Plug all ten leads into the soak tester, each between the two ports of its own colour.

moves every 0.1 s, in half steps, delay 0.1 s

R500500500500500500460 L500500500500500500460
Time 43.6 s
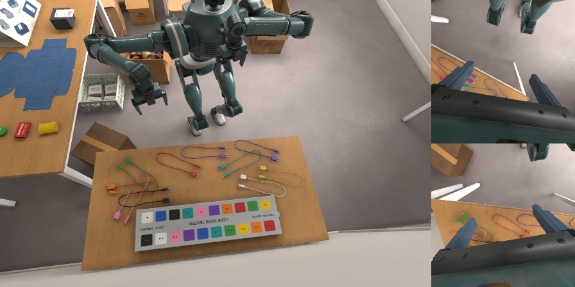C565 R437704381500600501589500545110e382664430 L522686425499600499589501545110e593645448

R509502502500496498460 L504500501500496500460
R522504506499488496460 L511502506498488498460
R546510515501478494460 L525504511497478497460
R574516523500470492460 L540506516497468497460
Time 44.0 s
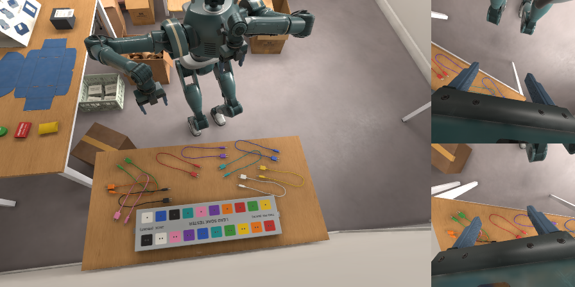C565 R440705382502600500586498550086e382665429 L524686426500600498586501550087e594645449

R592520527500466490461 L551506520495464497460
R598522528500464490500 L554506521495464497500
R600522529498464490500e561594413 L554508521495462497500
R600522528497464488500e566564426 L554508521495462497500
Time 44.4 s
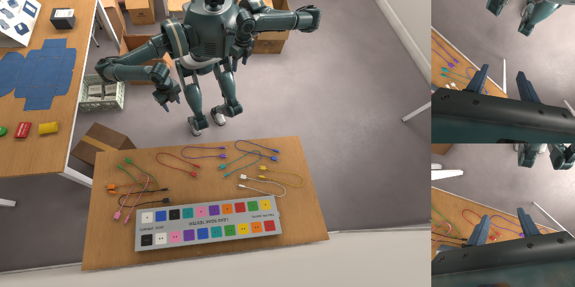C565 R460709388509600502570492571050e389682414 L535687430503600496570501572051e602644455

R600520529497464488500e562536437 L554506523496464499500
R600522529496464489500e562520444 L554506523496464499500
R600522529496466489500e566512447 L554508521495464497500
R600522529496466489500e571516448 L554508521493464497500
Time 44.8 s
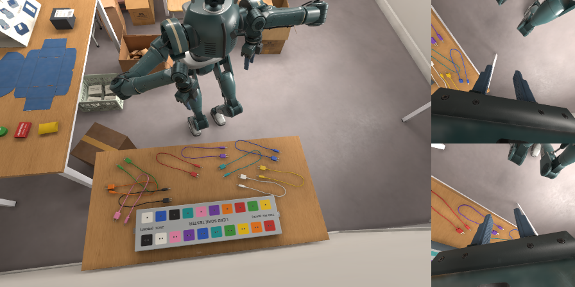C565 R482714395517599502547490587043e403691399 L547689435506600493547503588042e612644465

R600520529494464489500 L554506521494464499500
R600520529493464487500 L554506523494464499500
R600520529493466487500 L554508521494464499500e531504557
R599522530491466488500 L552508522493464497500
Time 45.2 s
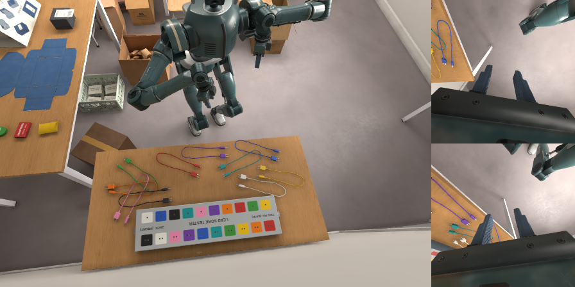C565 R504718401524597503522491597043e422697388 L559691440509599490521508597042e620646477

R594520529491466488500 L554506521494464499500
R583518525491466488500 L554508523492464500500
R563514517492470490500 L554508523492464500500
R539508512492478491500 L554508521492464500500
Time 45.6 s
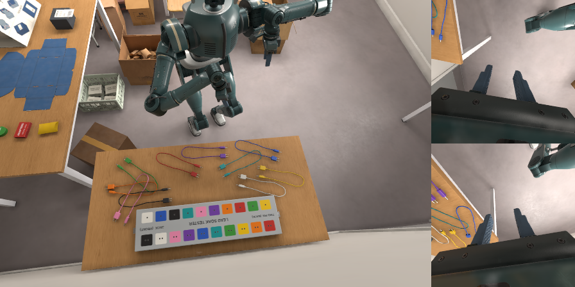C565 R523723407531595504496497600043e440702384 L570692444512598487494514599042e626649490

R520504506495488495500 L552506522492464500500
L552506522492464500500
L554508521492464502500
L554508521490464502500
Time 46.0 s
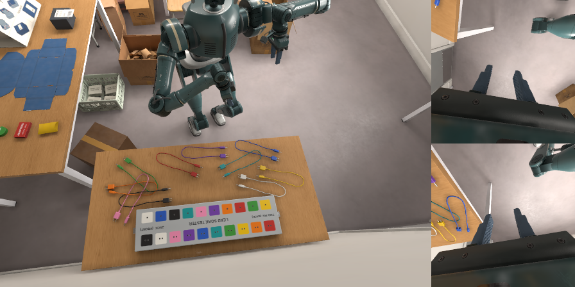C565 R527724408534594504487500599043e444703384 L582694449516598485467520592042e630655503

L554508523490464500500
L554506523490464500500
L554506521490464502500
L554508521490466502500
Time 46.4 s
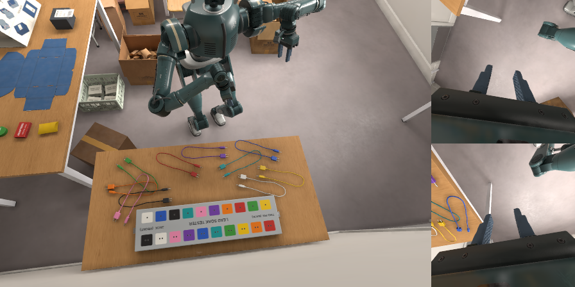C565 R527724408534594504488500599043e444703384 L593695453518597482446525580042e632662517

L554508521490466502500
L552508522488464503500
L552508522488464503500
L554506521488466503500
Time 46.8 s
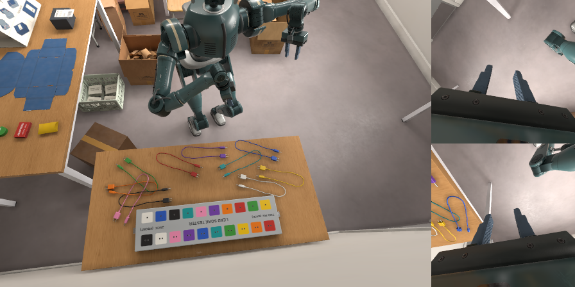C565 R527724408534594504488500599043e444703384 L604697458521596479426529561042e630670529

L554506521488466503500
L554508521489466504500
L549508520487466505500
L545506517486464503500
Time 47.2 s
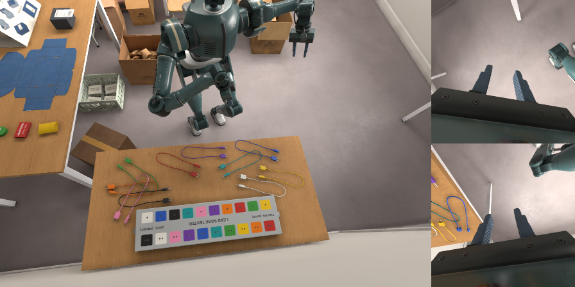C565 R527724408534594504488500599043e444703384 L618699463524594476411531533042e627677540

L534504513488470503500
L522502508493478504500
L511500506494486501500e495512503
L504500501
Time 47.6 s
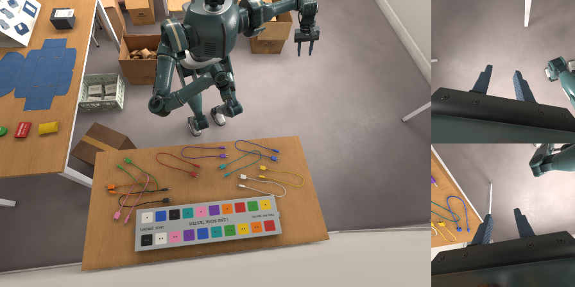C565 R527724408534594504488500599043e444703384 L624700466526593474406530514042e623680547

hold
hold
hold
B503498499
B512494497
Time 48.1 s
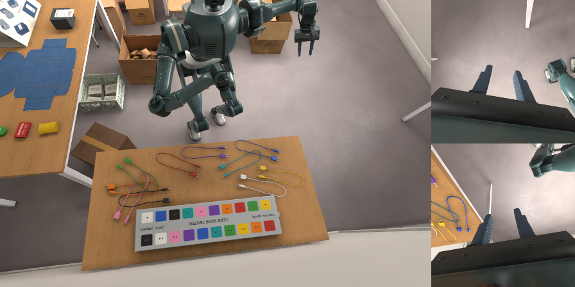C565 R527723408534594504488500599043e444703384 L624700466527593474406531511042e623682547

B524488494
R501502496 B536483491
B545478489
B552475487
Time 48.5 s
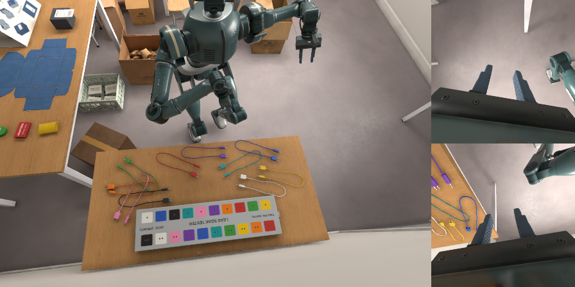C565 R525723395534594503490500599043e442703374 L624699450527592473406531513042e624682534

B555473486
B555473486
B553474487
B548476488
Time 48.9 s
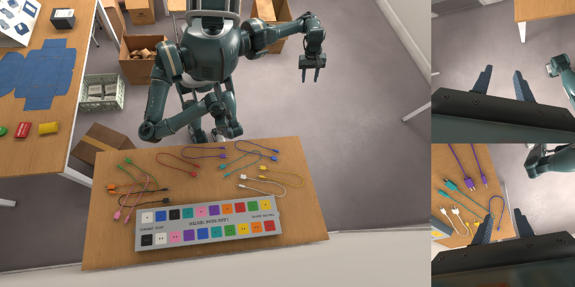C565 R521724367534594502494500600043e437703351 L622700418526593472406531517042e626682503

B540480490
B530485492
B519491495
B508497498
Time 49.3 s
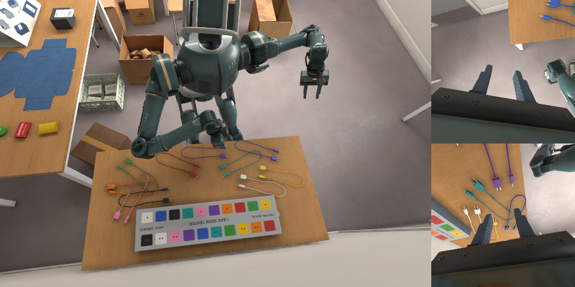C565 R517724349534594501497500600043e433703332 L620700398525593472407531519042e626682479

hold
hold
hold
hold
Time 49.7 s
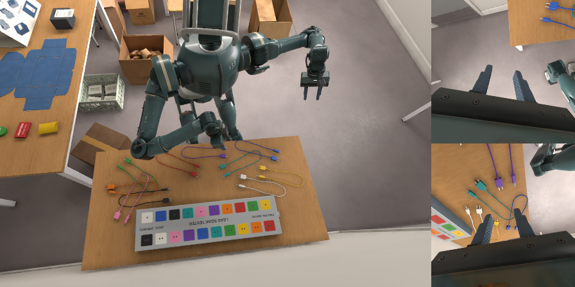C565 R517723347534594501497500600043e432703331 L620700396525593471407531520042e626682476

hold
hold
R500512500
R500528498
R497556497
